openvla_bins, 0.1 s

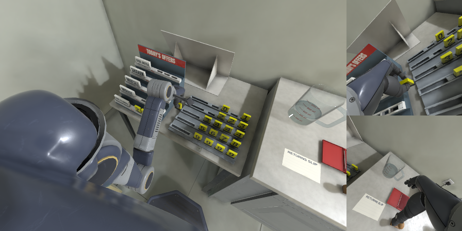R 543 67 378, 0 56 83, 53 -70 48, 96, tips 15 -12 123, 21 106 124, 4 106 125, -13 107 122, -28 104 102. L 25 -56 718, 2 53 85, -46 76 -46, 0, tips 15 -36 124, 17 -55 126, 7 -45 63, -10 -42 56, -22 -42 51. Base. Head 32 56. Camera 1470, 0 -56 -83

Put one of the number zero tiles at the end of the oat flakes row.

128 128 128 128 128 128 255 128 128 128 128 128 128 128 128 128 128 128 128 128 128 128 109 131 125 128 128 128 0 128 128 128 128 128 128 128 128 128 128 128 128 128 128 128 128 128 128 128 128
